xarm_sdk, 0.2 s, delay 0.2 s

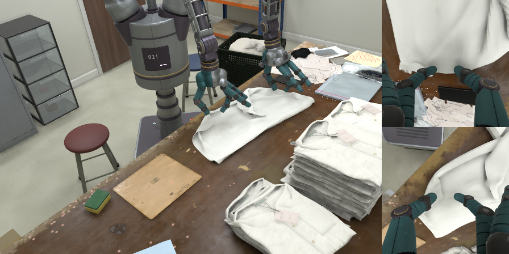R 510 296 842, 1 3 -100, -9 100 3, 52, tips 0 -41 231, 37 164 207, 0 39 235, -37 164 207. L 294 674 802, 19 16 -97, -74 -62 -25, 52, tips 0 41 231, 37 -164 206, 0 -39 234, -37 -164 207. Camera 1999 247 1851, -80 -4 -60, 2 99 -10
right.set_servo_cartesian([510.4, 295.7, 841.6, 178.4, 1.0, -174.8])
right.set_gripper_position(220)
right.move_thumb(0.0, -41.4, 231.4)
right.move_index(36.8, 164.4, 206.6)
right.move_middle(0.0, 39.1, 234.7)
right.move_ring(-36.8, 163.9, 207.1)
left.set_servo_cartesian([293.6, 673.6, 801.6, -165.4, 0.2, -50.3])
left.set_gripper_position(217)
left.move_thumb(0.0, 41.1, 231.5)
left.move_index(36.8, -164.4, 206.4)
left.move_middle(0.0, -38.7, 234.4)
left.move_ring(-36.8, -164.2, 206.7)

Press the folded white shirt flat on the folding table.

right.set_servo_cartesian([520.5, 290.4, 840.0, 176.4, 1.6, -179.7])
right.set_gripper_position(219)
right.move_thumb(0.0, -41.9, 231.8)
right.move_index(36.9, 163.9, 206.4)
right.move_middle(0.0, 39.5, 234.8)
right.move_ring(-36.9, 164.3, 206.8)
left.set_servo_cartesian([293.5, 673.8, 800.3, -165.1, 0.2, -50.3])
left.set_gripper_position(228)
left.move_thumb(0.0, 44.1, 232.0)
left.move_index(36.9, -164.6, 206.7)
left.move_ring(-36.9, -163.6, 206.8)
